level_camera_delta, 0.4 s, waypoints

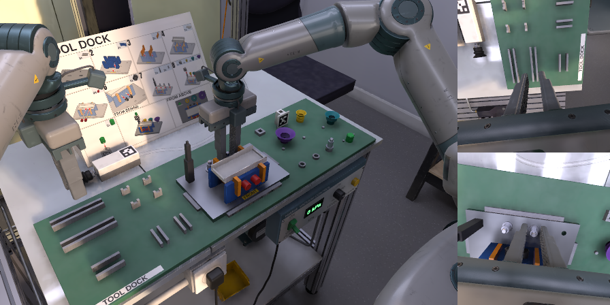R 6 585 670, 0 100 0, 79 0 61, 27. L -271 470 452, 0 100 0, 66 0 -75, 22. Base. Camera 1485, 1 65 76, 100 -2 0

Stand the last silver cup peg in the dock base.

R511437502500500500500 L500500500 B500500500
